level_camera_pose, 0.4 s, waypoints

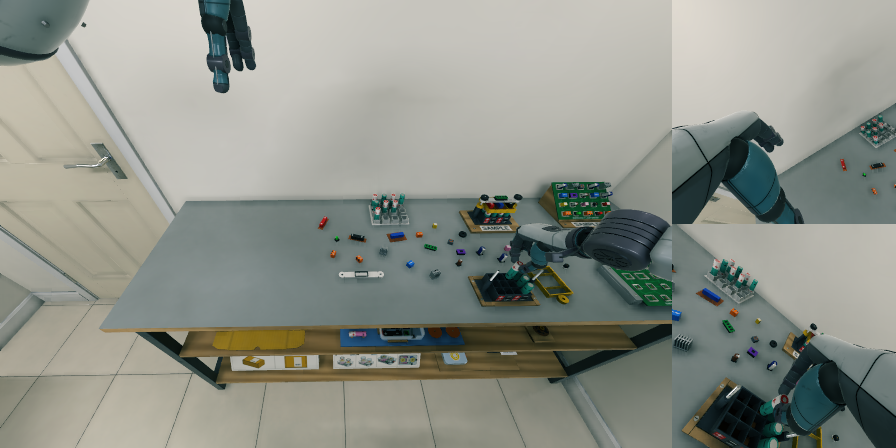R 507 537 399, 11 99 0, -2 0 100, 3, tips 21 41 153, 25 74 154, 9 55 78. L -168 93 465, 0 100 0, 2 0 -100, 119, tips 21 14 152, 30 -130 154, 6 -130 154. Base. Camera 646, 0 70 72, 100 0 0
R627634350511599500498500600003t500500500i500500500m500500500 L458523366500600500502500400119t500500500i500500500m500500500 B500500500

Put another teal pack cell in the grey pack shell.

R627643350511599500498501600004t500499500i500501500
